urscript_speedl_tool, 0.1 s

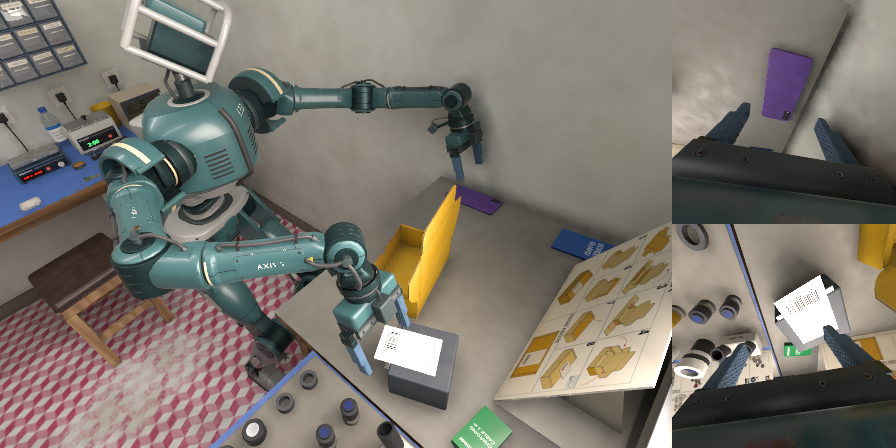R 13 585 355, 23 95 -20, 65 0 76, 105. L 314 625 924, 21 96 -21, 71 0 71, 90. Base. Camera 729, -8 65 76, 99 12 0

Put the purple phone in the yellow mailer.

speedl(in_tool([0.001, 0.000, 0.008, 0.00, 0.00, 0.00]), a=5) # right
rq_move(12) # right
speedl(in_tool([0.002, -0.002, 0.009, 0.00, 0.00, 0.00]), a=5) # left
rq_move(46) # left
set_base([0.000, 0.000, 0.00])
